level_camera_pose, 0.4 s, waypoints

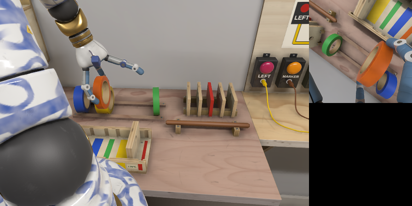R -151 359 600, 33 94 -2, -94 33 9, 142, tips 0 -112 126, 57 30 146, -56 30 146. Base. Camera 527, -2 58 82, 100 4 0
R462590400533594498406533509142t500500500i500500500m500500500 B500500500

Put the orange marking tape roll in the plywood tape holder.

R449592382533594497406533510129t500501500i480497501m520497501
